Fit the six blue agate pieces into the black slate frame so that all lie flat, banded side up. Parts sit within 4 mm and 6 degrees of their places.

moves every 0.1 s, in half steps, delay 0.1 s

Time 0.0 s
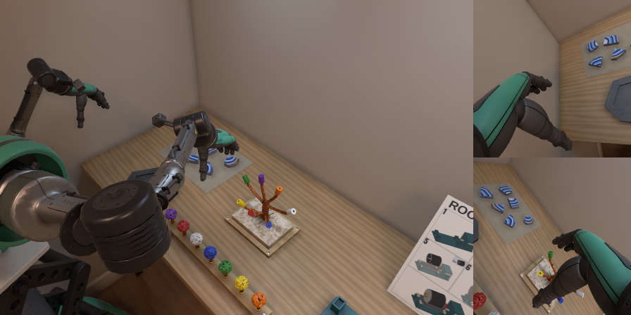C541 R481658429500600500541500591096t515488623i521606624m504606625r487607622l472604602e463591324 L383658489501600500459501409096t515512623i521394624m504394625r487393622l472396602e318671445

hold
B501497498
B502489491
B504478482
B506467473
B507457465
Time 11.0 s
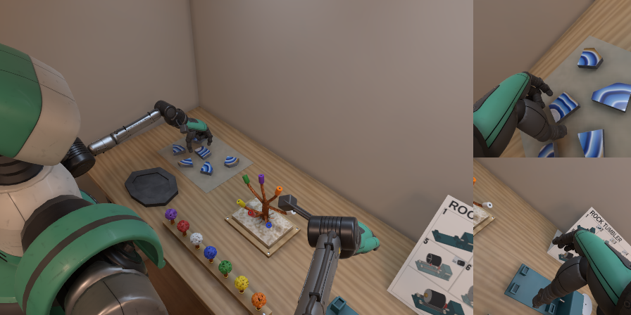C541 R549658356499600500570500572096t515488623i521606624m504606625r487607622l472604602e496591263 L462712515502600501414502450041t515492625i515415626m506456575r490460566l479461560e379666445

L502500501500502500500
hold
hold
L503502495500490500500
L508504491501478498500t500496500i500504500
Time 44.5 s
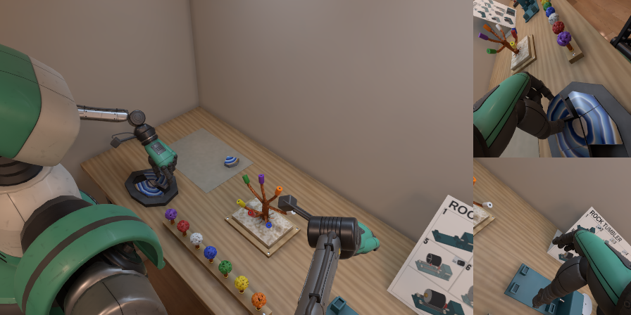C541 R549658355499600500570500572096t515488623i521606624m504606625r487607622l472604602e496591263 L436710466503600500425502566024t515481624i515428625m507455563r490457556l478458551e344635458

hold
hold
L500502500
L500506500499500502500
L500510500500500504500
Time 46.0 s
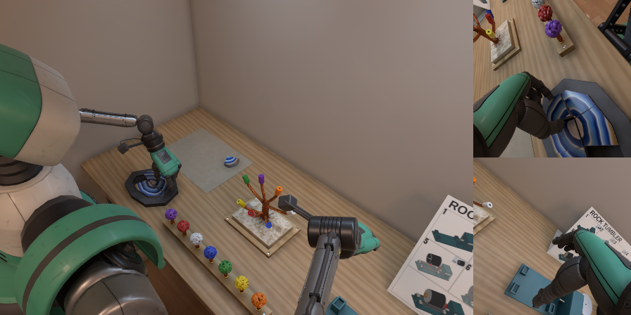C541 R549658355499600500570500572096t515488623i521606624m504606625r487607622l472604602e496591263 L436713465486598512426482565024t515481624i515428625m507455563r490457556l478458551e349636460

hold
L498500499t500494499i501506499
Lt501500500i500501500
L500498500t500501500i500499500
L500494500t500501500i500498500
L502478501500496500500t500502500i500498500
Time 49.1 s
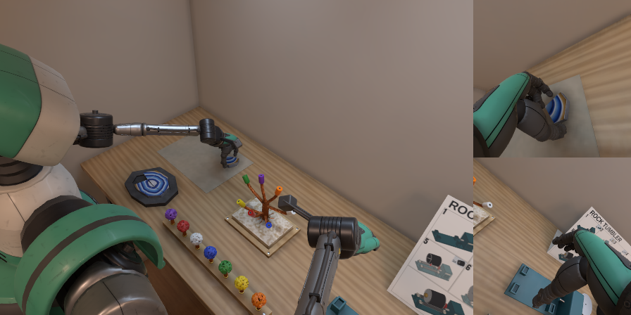C541 R549658355499600500570500572096t515488623i521606624m504606625r487607622l472604602e496591263 L492715499502600502449502414039t515490624i515417626m506457574r490460566l478461560e397648453

Lt500497500i500505500
Lt500497500i500505500
Lt500496500i500506500
Lt500496500i500506500
Lt500496500i500506500
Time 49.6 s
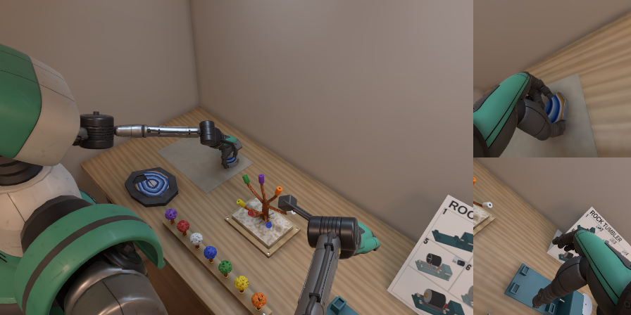C541 R549658355499600500570500572096t515488623i521606624m504606625r487607622l472604602e496591263 L492717499502600502449503414029t514485624i515425626m506457574r490460566l478461560e398648453

Lt501498500i501504500
Lt501493499i501507498m500500499r500500499l500499499
Lt501489498i501511497m501500497r500500497l501500497
L500496500t501488498i501511497l501499497
L500480500500502500500t501487498i501512498m500500497r500500497
L494460499500508500500m500500497r500500497l501500498
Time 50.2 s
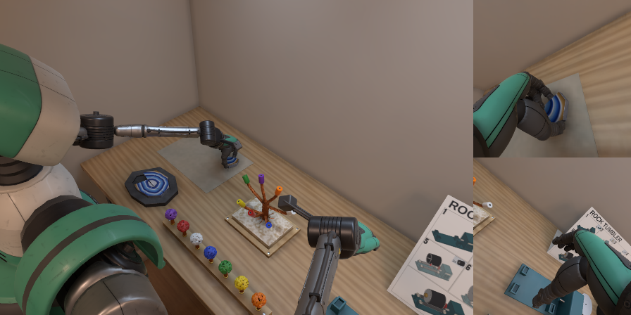C541 R549658355499600500570500572096t515488623i521606624m504606625r487607622l472604602e496591263 L492717499502600502449502414027t515484624i515427625m507457571r490460563l479460557e398648453

L466452491500534500500m500500497l500500498
L431456480497560501500t501488499m500500497r500500497l500500498e383474545
L401474472497578501500e363468540
L391490468497586501500m500500497r500499497l500499498e366464526
L389498467497586501500
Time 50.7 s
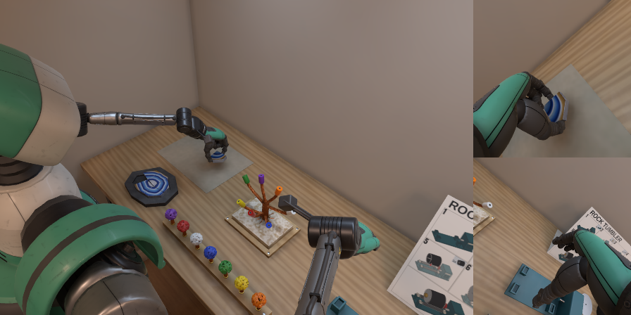C541 R549658355499600500570500572096t515488623i521606624m504606625r487607622l472604602e496591263 L477708495502600502417502444027t515484624i515427625m506457567r490460559l479460554e378643461

L394500468497584501500
L398498468497582501500t500488498m500499498r499499498l500499498
L400498469497580498500
L397498470497582498500
L391498468498586499500m500499499r500498499
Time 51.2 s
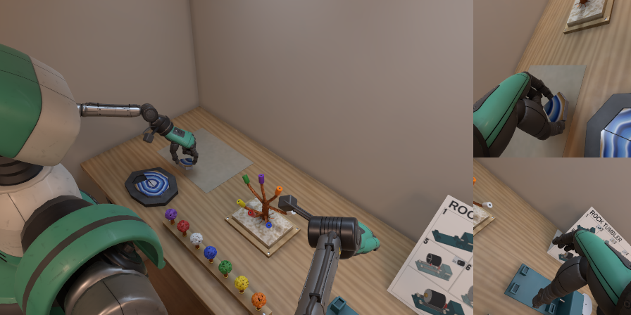C541 R549658355499600500570500572096t515488623i521606624m504606625r487607622l472604602e496591263 L450708487502600501401502513027t514483624i515427625m506456563r490458556l478458551e353636461

L389496467498590499500
L388498466498590499500
L388498469497588501500
L393500469497584501500
L414506477497570501500
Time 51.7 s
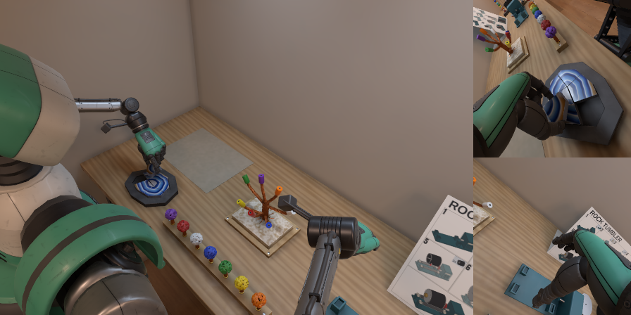C541 R549658355499600500570500572096t515488623i521606624m504606625r487607622l472604602e496591263 L422707479502600501438501578027t514483624i515427625m506455563r490457556l478458551e342633458

L442516484497550501500e499494502
L468516491497528501500e505498503
hold
hold
hold
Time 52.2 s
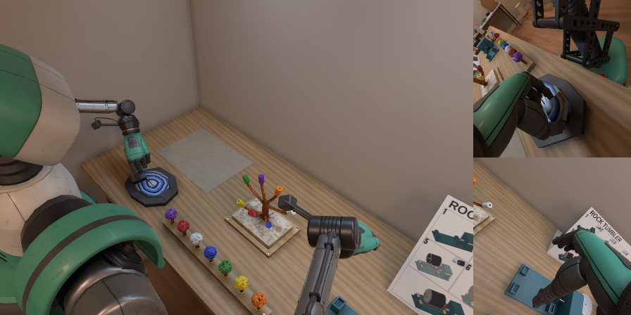C541 R549658355499600500570500572096t515488623i521606624m504606625r487607622l472604602e496591263 L411710476502600499465501594027t514483624i515427625m506455563r490457556l478458551e341632458

L498500499499500502500
L501504498501500503500
L503506499500500504500
L503510499498500503500
L501510503496498500500
L501510503489500496500
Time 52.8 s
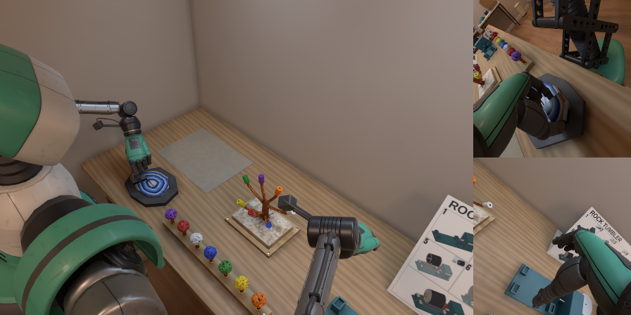C541 R549658355499600500570500572096t515488623i521606624m504606625r487607622l472604602e496591263 L412711476500600499465501594027t514483624i515427625m506455563r490457556l478458551e343633458

L503506502483502493500
L502504504482502494500
L501502505486500496500
L501502503492500498500
L500502500
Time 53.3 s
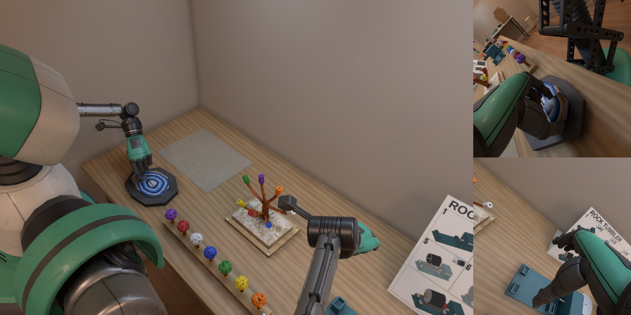C541 R549658355499600500570500572096t515488623i521606624m504606625r487607622l472604602e496591263 L412713476504599487466513593027t514483624i515427625m506455563r490457556l478458551e347637459

hold
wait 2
Lt501494499i501506499
Lt500501500i500501500
Li500499500
L500494500t500501500i500498500
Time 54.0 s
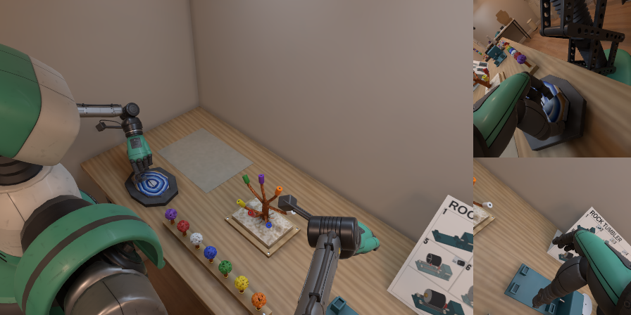C541 R549658355499600500570500572096t515488623i521606624m504606625r487607622l472604602e496591263 L412714476504599485466516593029t514485624i515427625m506455563r490457556l478458551e347637459

L500478500t500501500i500498500
L499458502t500504500i500494500m500501502r500501502l500501501
L499430513t500509500i500489500m500501506r500502504l500501504
L501410531t501508500i500489500m500502507r500504505l500501503
L501412558m500501507r500502506l501501505
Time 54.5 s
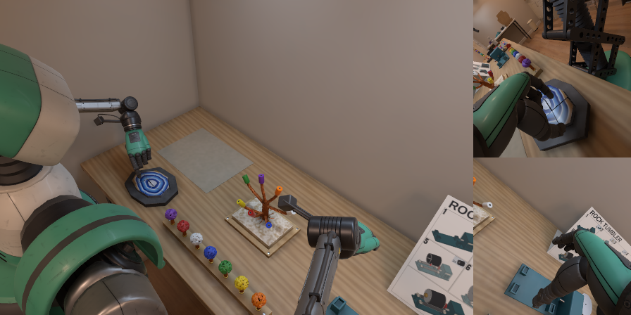C541 R549658355499600500570500572096t515488623i521606624m504606625r487607622l472604602e496591263 L412708477505599485466515593034t514488624i515422625m506455564r490457557l478459552e345634459

L498428578i500497500m500500506r500500504l500500503
L500450572r500499503l500500503
L500470551r500500502l500500502
L501486526500500500500r500500502
Lr500500502
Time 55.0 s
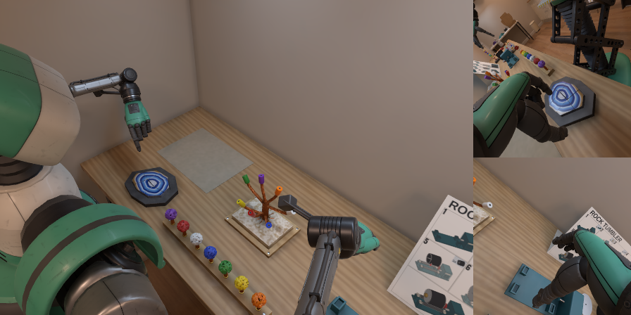C541 R549658356499600500570500572096t515488623i521606624m504606625r487607622l472604602e496591263 L412689493505599485466516593045t515495624i515413625m506456574r490459564l478460558e352632462

Ll501500501
hold
Ll500501501
Ll500501501
L499502502
hold
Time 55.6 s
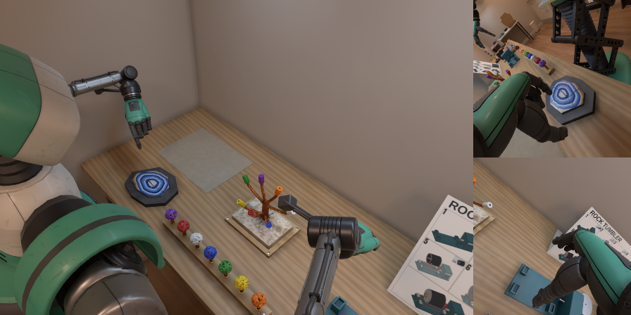C541 R549658355499600500570500572096t515488623i521606624m504606625r487607622l472604602e496591263 L412688494505599485466516593045t515495624i515413625m506456574r490460566l478461560e353632463

hold
hold
hold
hold
hold
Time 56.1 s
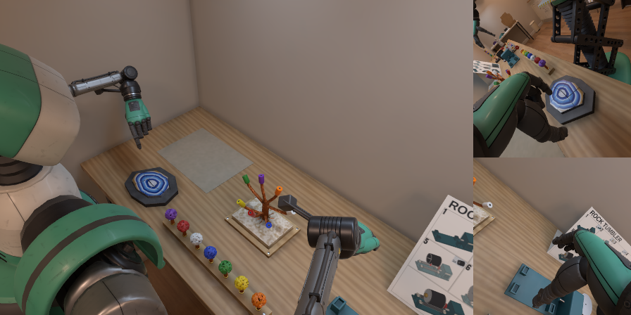C541 R549658355499600500570500572096t515488623i521606624m504606625r487607622l472604602e496591263 L412689494505599485466516593045t515495624i515413625m506456574r490460566l479461560e354632463

hold
hold
hold
hold
hold
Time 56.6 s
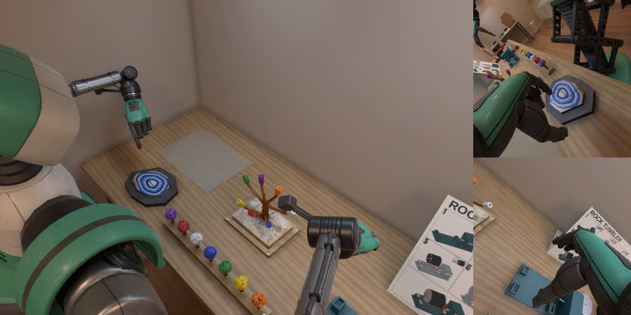C541 R549658355499600500570500572096t515488623i521606624m504606625r487607622l472604602e496591263 L412689494505599485466516593045t515495624i515413625m506456574r490460566l479461560e354632463

done
